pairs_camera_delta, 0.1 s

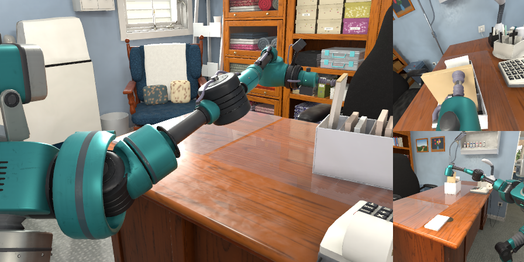R 362 -122 855, 84 23 -48, -53 32 -78, 0. Camera 427, -4 -94 -33

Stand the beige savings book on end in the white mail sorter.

position x=+3 y=+35 z=+9 rotation rx=+0.0 ry=+0.0 rz=+1.7
